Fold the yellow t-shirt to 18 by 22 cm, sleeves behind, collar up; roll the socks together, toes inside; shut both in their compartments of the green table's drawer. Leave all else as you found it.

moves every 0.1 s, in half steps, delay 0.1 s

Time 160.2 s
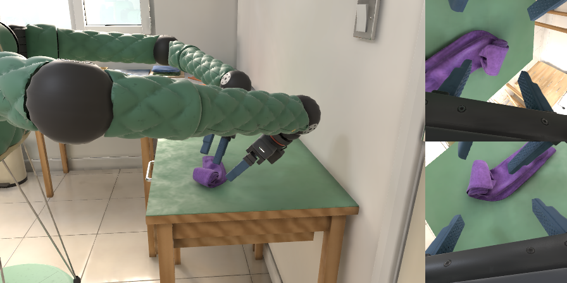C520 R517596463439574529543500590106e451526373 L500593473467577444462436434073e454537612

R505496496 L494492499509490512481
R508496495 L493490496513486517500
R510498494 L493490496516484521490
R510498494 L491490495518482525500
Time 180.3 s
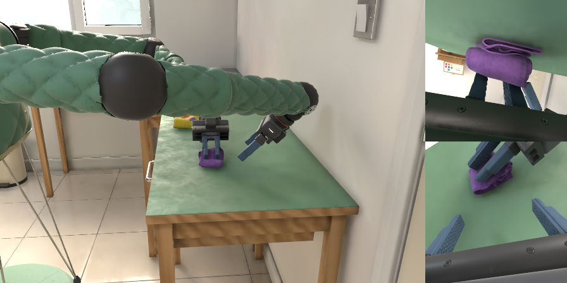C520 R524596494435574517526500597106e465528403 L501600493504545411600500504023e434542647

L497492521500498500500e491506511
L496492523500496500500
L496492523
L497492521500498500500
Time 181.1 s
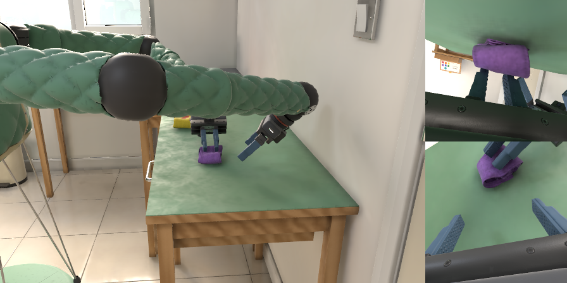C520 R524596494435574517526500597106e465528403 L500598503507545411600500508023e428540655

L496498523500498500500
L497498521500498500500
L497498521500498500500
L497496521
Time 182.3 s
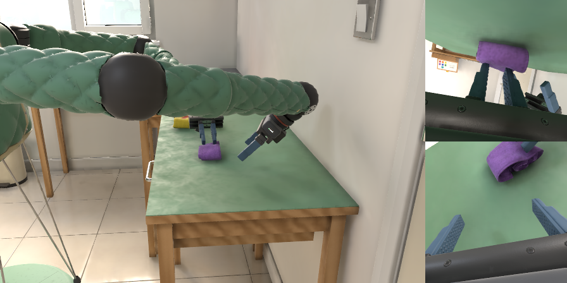C520 R524596494435574517526501597106e465528403 L499597517511545411599500512023e419540664

hold
hold
hold
L497490501503506495503
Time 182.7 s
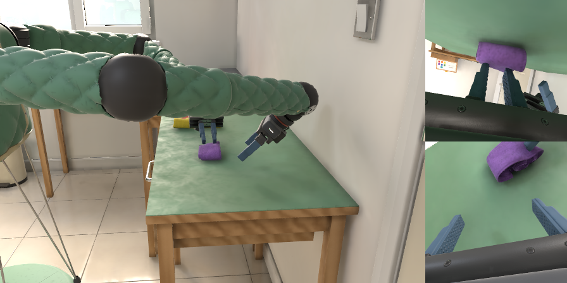C520 R524596494435574517526501597106e465528403 L499597517511545412599500513023e419539664

L496484502506512490505
L497478505511516486500
L497476505513520482504
L498476503514524480500
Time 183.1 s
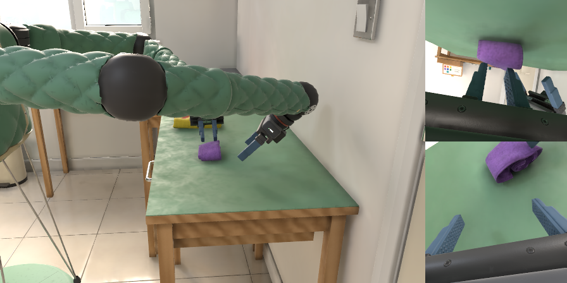C520 R524596494435574517526501597106e465528403 L499595519507549413600492504030e420536664

L498480503514524480506
L499482502516524481500
L498486499516524481506
L498490496515526479500e528484472
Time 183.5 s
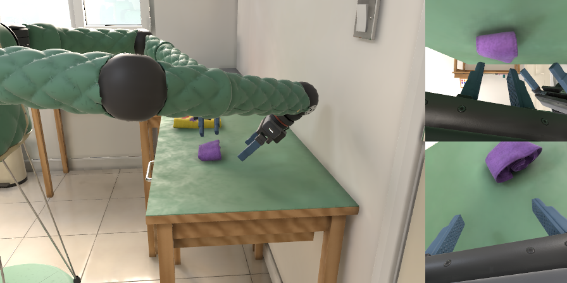C520 R524596494435574517526501597106e465528403 L499591520500557418597479485043e422533662

L498490496516528477506e528482472
L498490499519528476500
L497494498518528478506
L499490497518528478500
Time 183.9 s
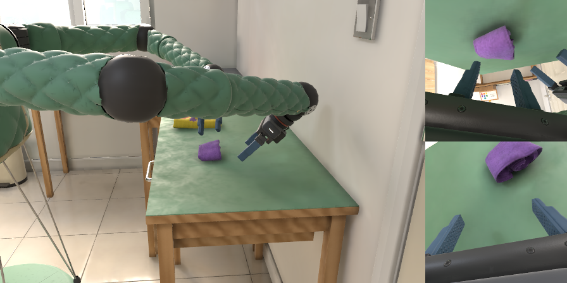C520 R524596494435574517526501597106e465529402 L498590519495566425589468467048e425528659

L499494497518528478506
L498494499515526479500
L497496498515526479504
L498496499515526479500
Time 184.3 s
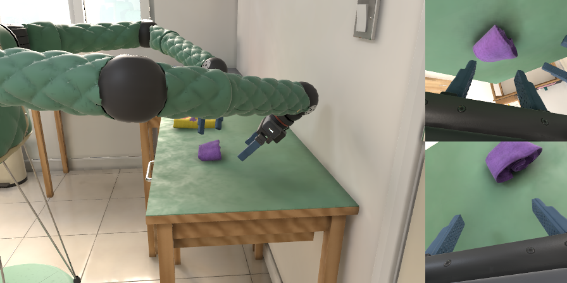C520 R524596494435574517526500597106e465529402 L498589519492576435572460444065e429523655

L499498497515524479504e525484470
L498502496518526478500
L496502495518528478504
L496506495518528478500
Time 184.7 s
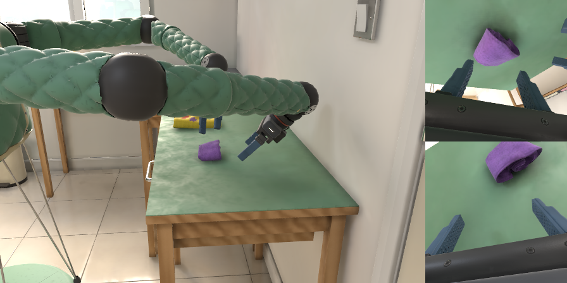C520 R524596494435574517526500597106e465528403 L499590519493584446553457427073e432518651

L499504497516526477504
L498504496516526477500
L498506496515526479504
L498504496514524480500e518486473
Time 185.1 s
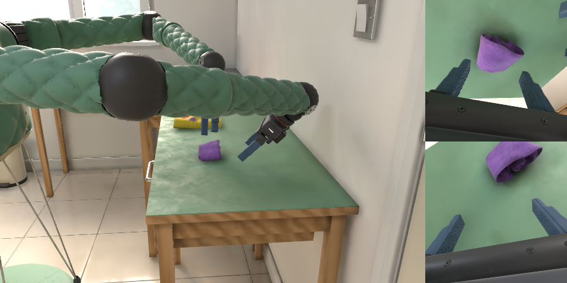C520 R524596494435574517526500597106e465528403 L498591518497589455534459415076e434516648

L498506496515520483504
L498502496511516486500
L498502499509514489500
hold
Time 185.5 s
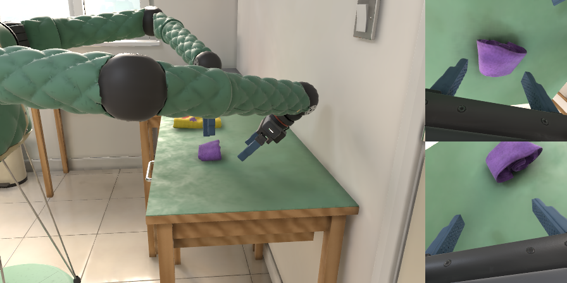C520 R524596494435574517526500597106e465528402 L498593517502593464516464408084e436511644

hold
L498498499501500498500
hold
hold
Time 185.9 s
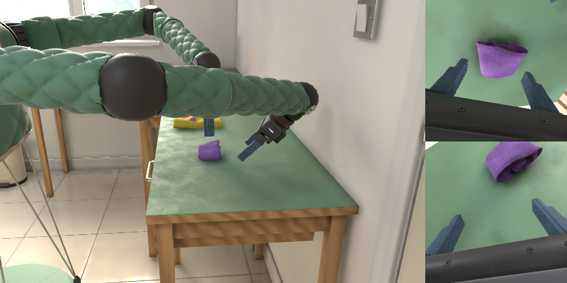C520 R524596494435574517526500597106e465528402 L499593518504594466511466407084e436511644

L499502497497498501500
L499508495496496500503
L500514493494492499500
L501516494494492499500
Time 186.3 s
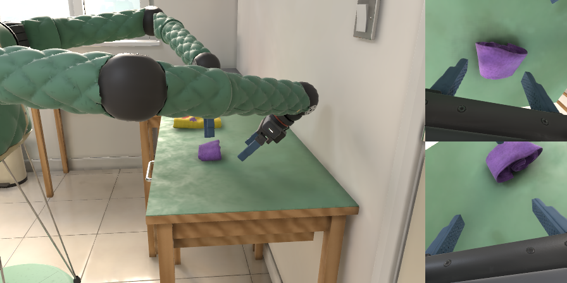C520 R524596494435574517526500597106e465528402 L499594517504593465512464407084e436512644

L502516492492492498500
L502516492492494498500
L501516491494498499500
L501514491496500500500
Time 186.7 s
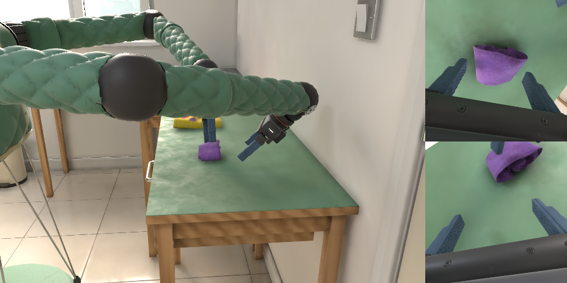C520 R524596494435574517526500597106e465528402 L499598516508591460517460410087e436515645

L499506490
L500498488498500499503
L498492487
L498490487
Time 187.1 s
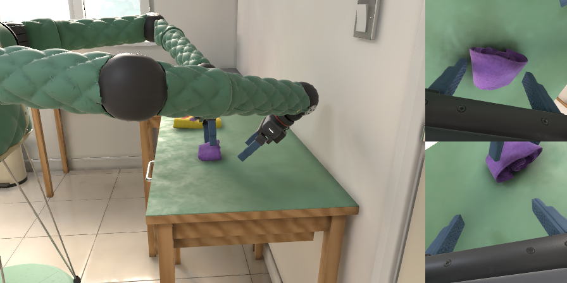C520 R524596494435574517526500597106e465528402 L500600514508591458517458411087e437517644

L501486487e513500482
L502486485
L499484486
L498486487
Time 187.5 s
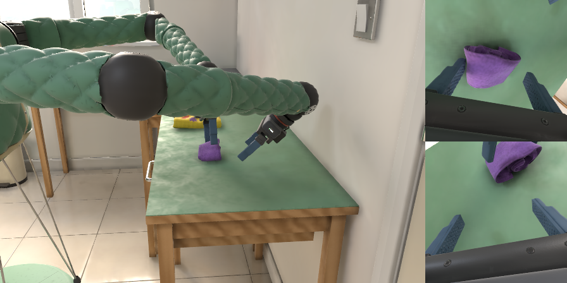C520 R524596494435574517526500597106e465528403 L500598510508590458517457411090e439516642

hold
hold
hold
L496502502509502501497
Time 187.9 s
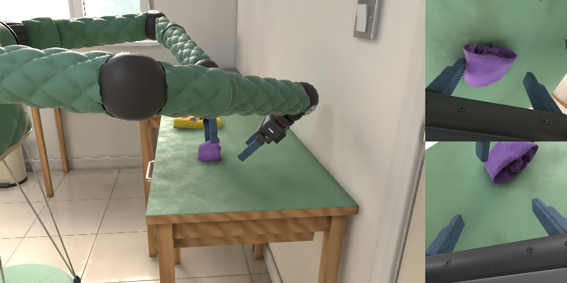C520 R524596494435574517526500597106e465528403 L500597509508590458517457411090e439515641

L495506504517506503494
L495508504523508504500
L494512506526506504496
L492512505526504504500e527482451
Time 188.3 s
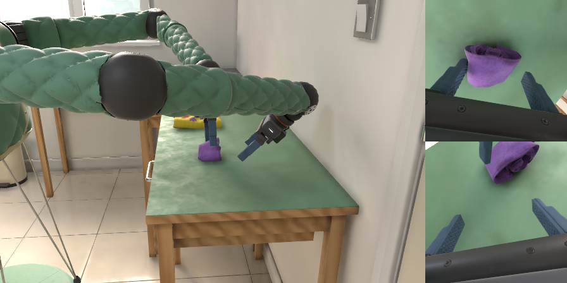C520 R524596494435574517526500597106e465528403 L500599510504595469514469406080e442511635

L494512503526502504496e527480446
L496508502524500503500
L498510503521500503493
L498504503518500501500
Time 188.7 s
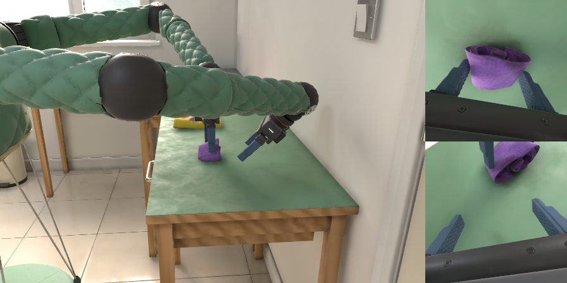C520 R524596494435574517526500597106e465528402 L499602511502599486513486402069e446506626

L496506507515500502493
L497502505513500501500
L497500505511500502490
hold
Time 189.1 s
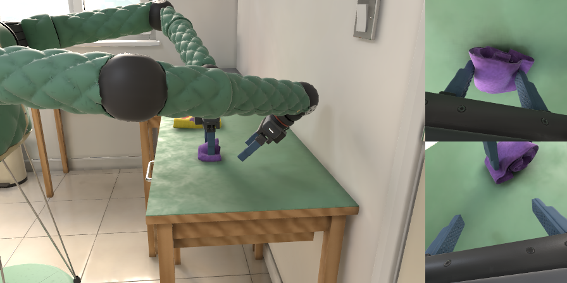C520 R524596494435574517526500597106e465528402 L499603512501600497513497401053e448504621

L497498501500500500490
hold
L498498499498500499492
L498496499
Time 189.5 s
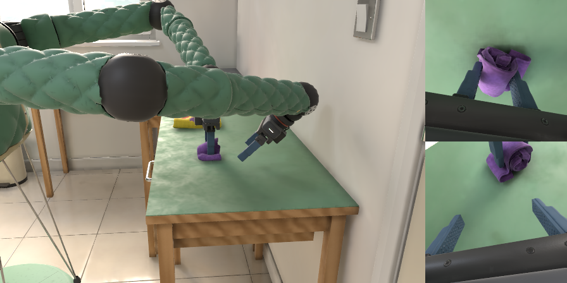C520 R524596494435574517526500597106e465528402 L499603512500600498513498401043e448504621

L498496499498500499492
L498494499496500500500
L498494499494500499493
L500494500491500499500
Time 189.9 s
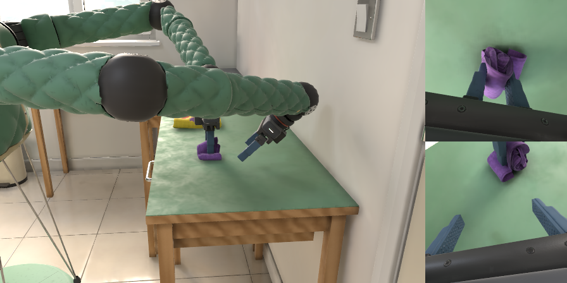C520 R524596494435574517526500597106e465528402 L499603512501600496513496401027e448504622

hold
L497496501496500500500
hold
L497498501
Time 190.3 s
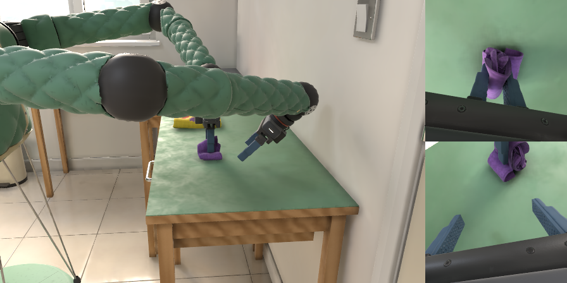C520 R524596494435574517526500597106e465528402 L499602511501600491513491401021e447506624

hold
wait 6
L497494501496500500497
L497488501492502498500
L497484501488502497500e495512513
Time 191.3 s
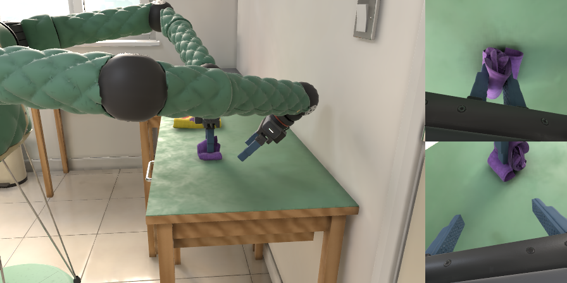C520 R524596494435574517526500597106e465528402 L499602511501599490513490401020e446506626

L499484497485502498500e493518519
L500486496482500499500e492530525
L500488493479500497500e491536527
L498490492474500496500e486546536
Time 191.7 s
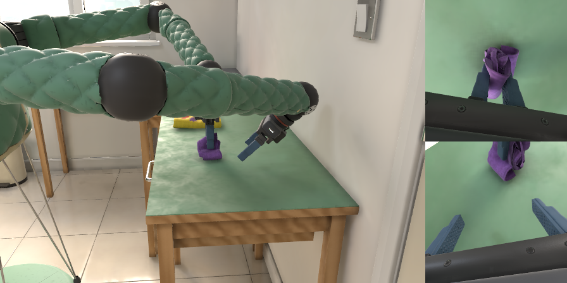C520 R524596494435574517526500597106e465528402 L499599511502598479512479403019e444509632

L499490490470500496500e484554539
L500492488467500497500e483554536
L500494488467500497500e481556535
L500496488468500495500
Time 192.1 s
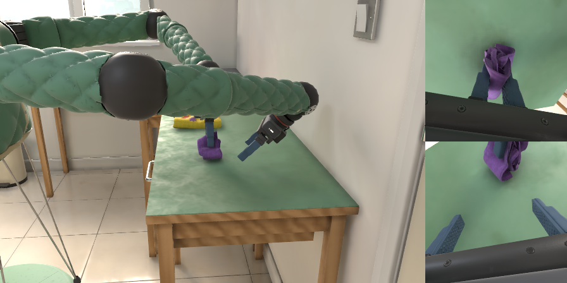C520 R524596494435574517526500597106e465528403 L499598509504592461511461409019e441515638

L498496487468500495500
L498498487465500496500
L499502490465500496500
L500502493465500496500
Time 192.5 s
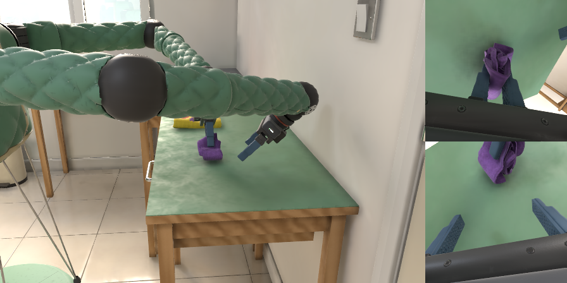C520 R524596494435574517526500597106e465528402 L500598506507581441510441420019e436526646

L499502495468500495500
L498504496468500495500
L498506496470500496500e471586518
L498506499472500497500
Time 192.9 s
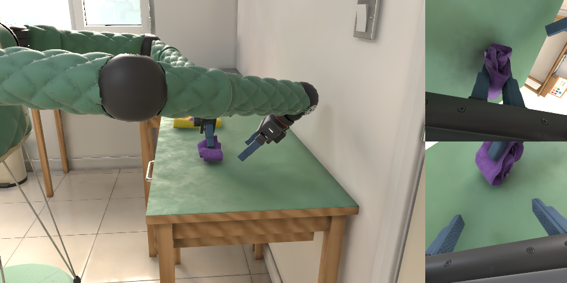C520 R524596494435574517526500597106e465528402 L500600505509563423508422438018e428545654

L498504499476500497500
hold
L498500499494500499500
hold
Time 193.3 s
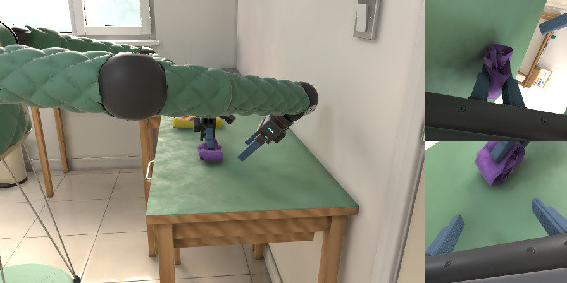C520 R524596494435574517526501597106e465528403 L500601505510552415506415449018e424553656

hold
hold
hold
L498496496
L499496495
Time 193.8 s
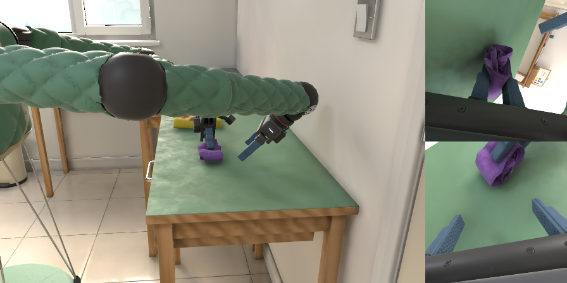C520 R524596494435574517526500597106e465528403 L500601505510551415506414449018e424554656

hold
hold
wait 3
L498494496509500501500
L497492494518500501500e531452479
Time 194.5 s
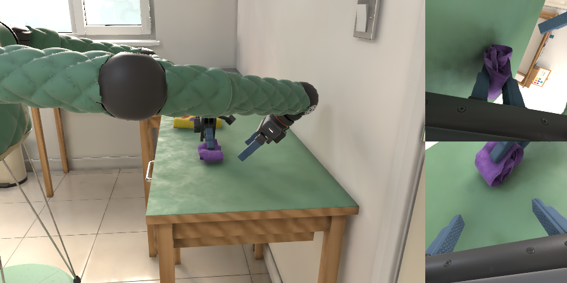C520 R524596494435574517526500597106e465528403 L500601505510552415506414449018e425552655

L499488490527500502500
L499492490530500504500
L498492487533500503500
L498496487535500504500
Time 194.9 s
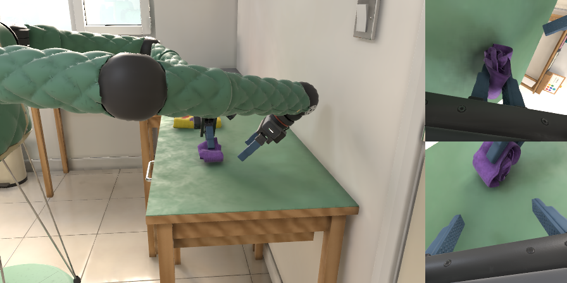C520 R524596494435574517526500597106e465528403 L500600503509566426508425434018e433536650

L499496486536500505500
Re507510520 L501500487536500505500e548438435
L500498484537500504500
L500498484537500504500
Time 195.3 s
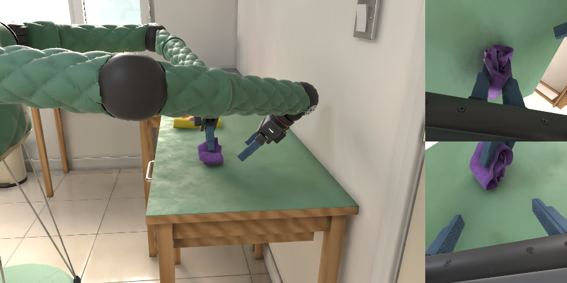C520 R524596494435574517526500597106e465528403 L500600501506581442510442419018e439525641

L499500486536500503500
L499502486533500503500
L500502484530500504500
L499502483526500504500
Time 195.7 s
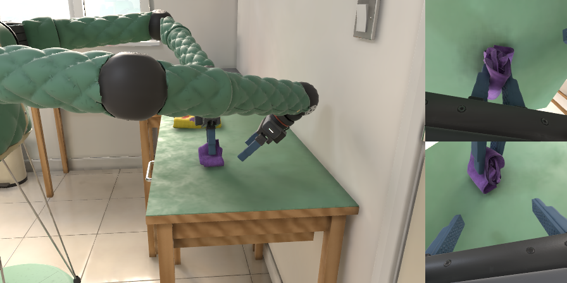C520 R524596494435574517526500597106e465528403 L501601498504593464511464407018e447514628

L500504484520500502500e526484436
L499502486513500501500e520492451
L500498493507500500500
L498498499
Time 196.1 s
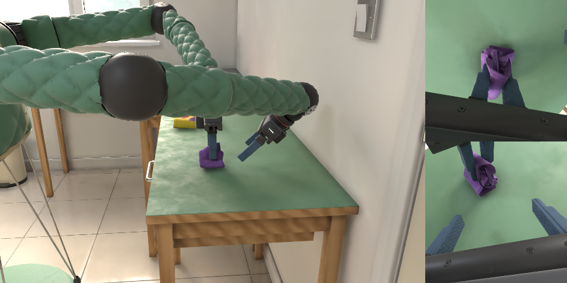C520 R524596494435574517526500597106e465528403 L501602494502598478512478403018e451508616

hold
hold
hold
hold
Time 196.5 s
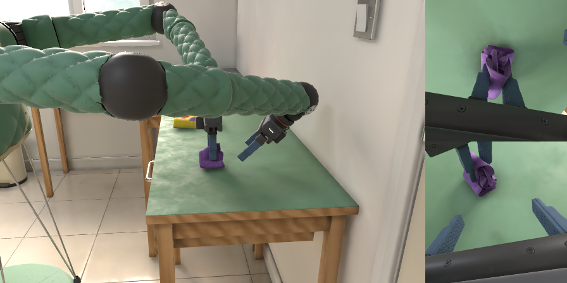C520 R524596494435574517526500597106e465528403 L501602494502598479512479403018e451507615

L499498502
L498498503
hold
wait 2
L498496499494500499500
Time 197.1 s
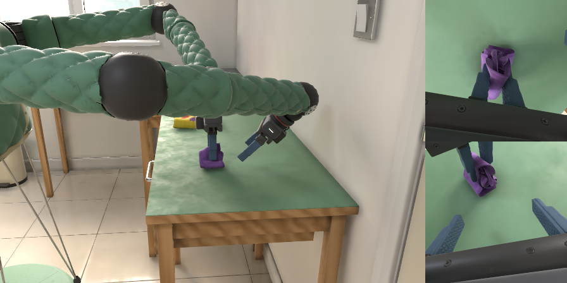C520 R524596494435574517526500597106e465528402 L501602494503598479512479403018e451507616

L499496497485500498500
L499498497476500497500
L499498497472500497500
L498498499470500496500
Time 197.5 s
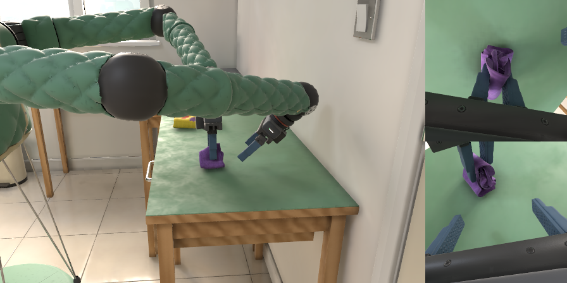C520 R524596494435574517526500597106e465528403 L501602493504594467511467406018e449514623

L497498501468500495500e482558543
L497498501465500496500
L498496503464500495497
L497494505463500496496
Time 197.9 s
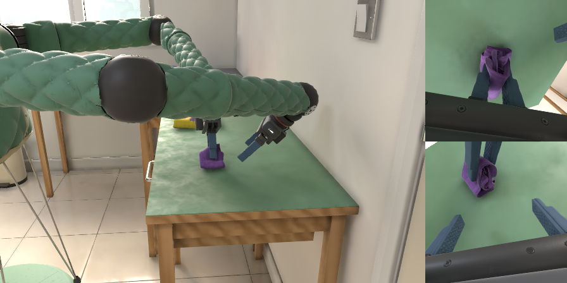C520 R524596494435574517526500597106e465529402 L501602493506586450510449414018e445521631

L497498505461500495509
L497496505459500494500
L496496507459500494500e459602541
L497496510461500495500
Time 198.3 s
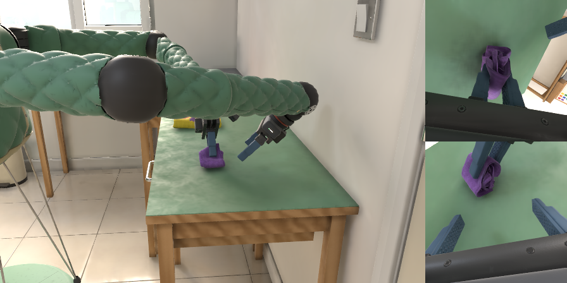C520 R524596494435574517526500597106e465528402 L501601494509567426508426434018e436541645

L498496508468500495500
L495500504480500498500
hold
L498496496
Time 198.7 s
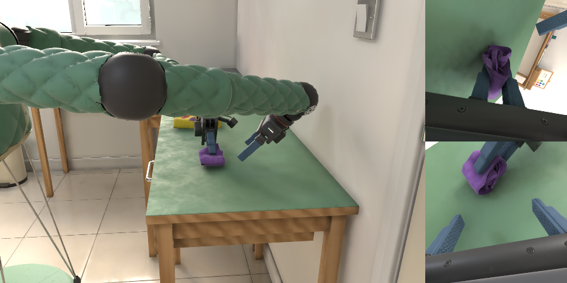C520 R524596494435574517526501597106e465528403 L501601496510551415506414449018e430553649

hold
hold
hold
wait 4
L497500498512500500510
